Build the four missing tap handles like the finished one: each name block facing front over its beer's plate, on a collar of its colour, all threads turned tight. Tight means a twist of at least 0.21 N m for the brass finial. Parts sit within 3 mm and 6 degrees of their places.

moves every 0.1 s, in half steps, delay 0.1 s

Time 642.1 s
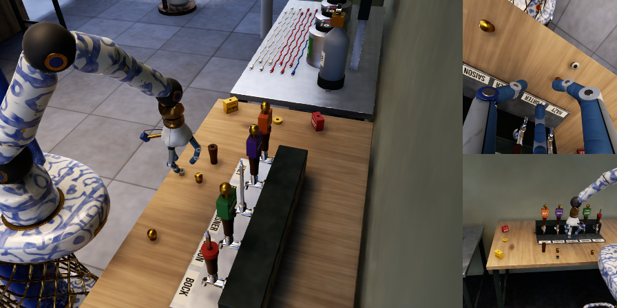C540 R454696468500600499531500595048t500468647i528516646m472516646e410577424

R476558579502500501500t500505498i493496498m507496498
R477556578t500502500i498499500m502499500
R476556575t500499500i501501500m499501500
R478548565i503502501
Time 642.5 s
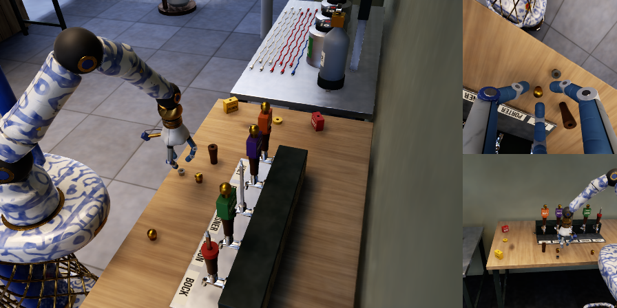C540 R449709486499600500531501595040t500472646i524513645m476514646e418586437

R484534548
R491520529
R497508512
hold
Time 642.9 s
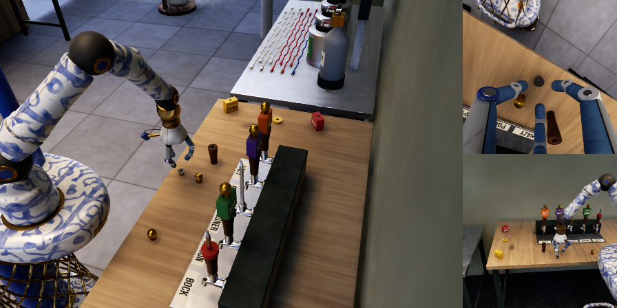C540 R446716495500600500531500595045t500469646i526515646m473515646e420592447

hold
hold
hold
R504520497t500501500
R507540494t500503499i496498499m504498499
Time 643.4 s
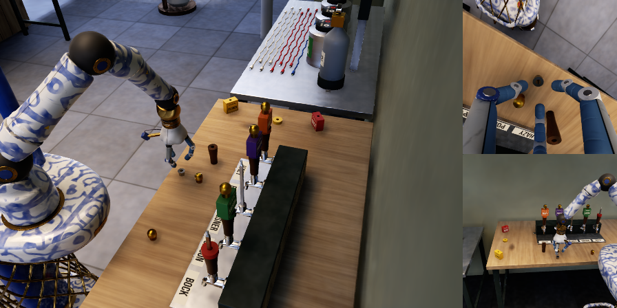C540 R446717495500600500531500595045t500469646i526515646m473515646e421593447

R506552496t500501500i499499500m501499500
R503552499i499499500m501499500
R500542500t500504500i495497499m505497499
R501528498t500499500i500501500m500500501
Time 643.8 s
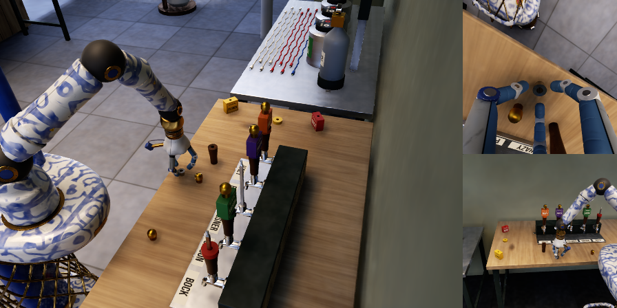C540 R447727495500600500531500595042t500471646i525514646m475514646e424599450

R498514499t500503499i496498499m504498499
Rt500499501i502501501m499501501
Rt500503500i497498500m503498499
Rt500506499i493496498m507496498
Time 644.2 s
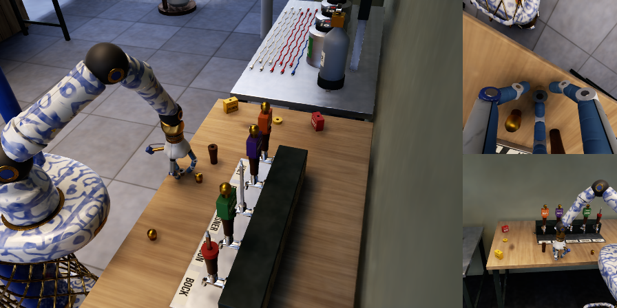C540 R447730494500600500531500595037t500472646i523513646m477513646e425601452

Rt500502500i499499500m501499500
Rt500503501i498499501m502499501
Rt500502501i499499502m501499502
Rt500504500
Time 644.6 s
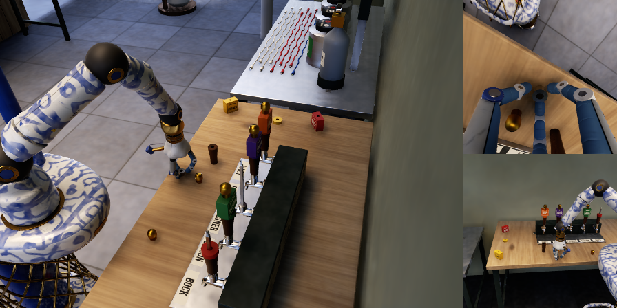C540 R447730494500600500531500595030t500476646i520511646m480511646e425601452

Rt500505500i496498500m504498500
Rt500505500i495497500m505497500
Rt500504500i495497500
Rt500505500i498499500m501500500
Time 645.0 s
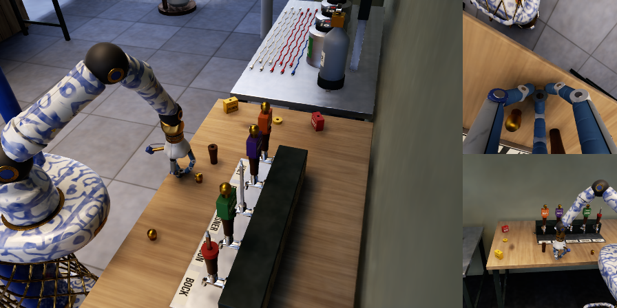C540 R447730494500600500531500595021t500481647i516509647m484509647e425601452

Rt500503499i496498498m504498498
Rt500506497i492496495m509495495
R500496500t500508496i488493493m513492493
R501476498m512493494
R504454495500498500500i490495495
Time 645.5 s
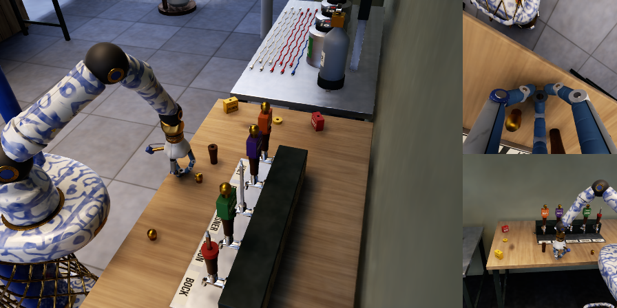C540 R447730494500600500531500595018t500483646i515508646m484509646e425601452

R516434481500494500500e494466455
R531422462500490500500
R544420450500486500500
R548422445499486502500
